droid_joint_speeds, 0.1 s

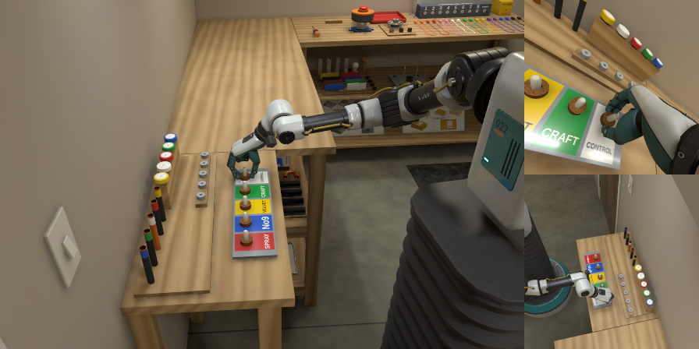R joints -4 55 87 44 -47 17, 432 -566 26, 2 -1 -100, 97 -26 2, 26, tips 15 26 125, 24 67 125, 6 67 126, -10 41 61, -22 40 55. Torso joints 409. Base. Camera 544 519 784, -12 -81 -57, -99 17 -3

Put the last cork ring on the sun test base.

[-0.28, 0.59, 0.45, 0.24, -0.05, 0.52, 0.64, 0.000, 0.021, 0.000, 0.000, 0.000, 0.000, 0.000, -0.018, -0.004, 0.000, -0.001, 0.026, 0.004, -0.005, 0.026, 0.000, 0.000, 0.000, 0.00]
